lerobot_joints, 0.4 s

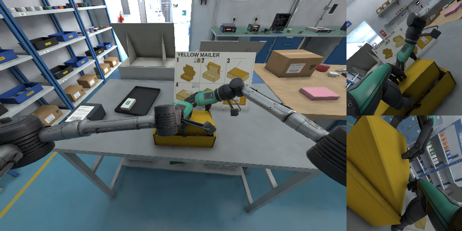R joints 76 25 -71 54 116 -57 -93, 649 -49 54, 33 25 -91, -14 97 22, 96, tips 15 -12 123, 21 106 124, 4 106 126, -12 107 122, -28 105 102. L joints 76 37 -81 121 21 -76 73, 507 -1 110, 30 -7 -95, -93 23 -30, 55, tips 16 -9 125, 21 -79 125, 4 -79 125, -12 -73 121, -28 -76 109. Torso joints 237. Base. Head 6 35. Camera 145 9 475, 73 8 -67, 10 -99 -1
{"right_j1.pos": 76.4, "right_j2.pos": 25.0, "right_j3.pos": -70.6, "right_j4.pos": 54.2, "right_j5.pos": 116.3, "right_j6.pos": -57.0, "right_j7.pos": -92.7, "right_grip.pos": 100, "right_thumb_x.pos": 14.7, "right_thumb_y.pos": -12.3, "right_thumb_z.pos": 122.9, "right_index_x.pos": 20.8, "right_index_y.pos": 106.0, "right_index_z.pos": 124.1, "right_middle_x.pos": 3.8, "right_middle_y.pos": 106.0, "right_middle_z.pos": 125.6, "right_ring_x.pos": -12.2, "right_ring_y.pos": 106.7, "right_ring_z.pos": 121.7, "right_little_x.pos": -28.3, "right_little_y.pos": 104.7, "right_little_z.pos": 102.1, "left_j1.pos": 75.7, "left_j2.pos": 36.5, "left_j3.pos": -81.2, "left_j4.pos": 120.6, "left_j5.pos": 21.1, "left_j6.pos": -75.6, "left_j7.pos": 72.7, "left_grip.pos": 57, "left_thumb_x.pos": 16.3, "left_thumb_y.pos": -9.1, "left_thumb_z.pos": 124.6, "left_index_x.pos": 21.0, "left_index_y.pos": -78.8, "left_index_z.pos": 125.5, "left_middle_x.pos": 4.0, "left_middle_y.pos": -78.8, "left_middle_z.pos": 124.9, "left_ring_x.pos": -12.1, "left_ring_y.pos": -73.4, "left_ring_z.pos": 121.4, "left_little_x.pos": -27.5, "left_little_y.pos": -75.7, "left_little_z.pos": 109.1, "t1.pos": 236.9, "forward.pos": 0.0, "left.pos": 0.0, "turn_left.pos": 0.0, "pan.pos": 5.9, "tilt.pos": 34.8}

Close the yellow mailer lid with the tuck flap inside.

{"right_j1.pos": 76.5, "right_j2.pos": 24.9, "right_j3.pos": -70.7, "right_j4.pos": 54.0, "right_j5.pos": 116.3, "right_j6.pos": -57.2, "right_j7.pos": -92.9, "right_grip.pos": 100, "right_thumb_x.pos": 14.9, "right_thumb_y.pos": -11.7, "right_thumb_z.pos": 123.4, "right_index_x.pos": 22.2, "right_index_y.pos": 107.9, "right_index_z.pos": 123.8, "right_middle_x.pos": 3.9, "right_middle_y.pos": 106.2, "right_middle_z.pos": 125.6, "right_ring_x.pos": -12.1, "right_ring_y.pos": 106.8, "right_ring_z.pos": 121.7, "right_little_x.pos": -28.0, "right_little_y.pos": 104.1, "right_little_z.pos": 102.5, "left_j1.pos": 76.6, "left_j2.pos": 35.7, "left_j3.pos": -81.8, "left_j4.pos": 118.5, "left_j5.pos": 26.1, "left_j6.pos": -75.8, "left_j7.pos": 71.3, "left_grip.pos": 42, "left_thumb_x.pos": 15.4, "left_thumb_y.pos": -22.9, "left_thumb_z.pos": 123.7, "left_index_x.pos": 21.0, "left_index_y.pos": -73.7, "left_index_z.pos": 124.5, "left_middle_x.pos": 4.0, "left_middle_y.pos": -76.8, "left_middle_z.pos": 124.9, "left_ring_x.pos": -12.1, "left_ring_y.pos": -73.2, "left_ring_z.pos": 121.4, "left_little_x.pos": -27.6, "left_little_y.pos": -75.5, "left_little_z.pos": 109.1, "t1.pos": 236.4, "forward.pos": 0.1, "left.pos": 0.1, "turn_left.pos": 0.0, "pan.pos": 6.0, "tilt.pos": 34.8}
